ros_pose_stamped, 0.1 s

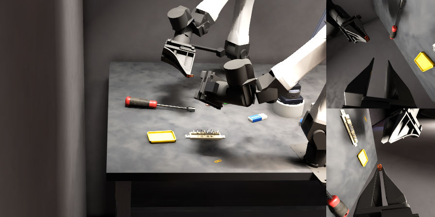R 352 -15 1015, 40 86 -32, -3 37 93, 8. L 343 92 1004, 50 -84 -22, 38 44 -81, 30. Camera 854 1432 1687, -25 -85 -46, -96 26 5
right_pose: {position: {x: 0.3523, y: -0.0149, z: 1.0146}, orientation: {x: 0.102, y: 0.807, z: 0.554, w: 0.176}}
right_gripper: {position: 0.0085}
left_pose: {position: {x: 0.3428, y: 0.0916, z: 1.0037}, orientation: {x: 0.016, y: 0.780, z: -0.529, w: 0.334}}
left_gripper: {position: 0.0296}

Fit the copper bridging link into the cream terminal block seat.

right_pose: {position: {x: 0.3514, y: -0.0022, z: 1.0074}, orientation: {x: 0.131, y: 0.840, z: 0.501, w: 0.161}}
right_gripper: {position: 0.0049}
left_pose: {position: {x: 0.3505, y: 0.1207, z: 0.9999}, orientation: {x: -0.008, y: 0.812, z: -0.470, w: 0.345}}
left_gripper: {position: 0.0295}
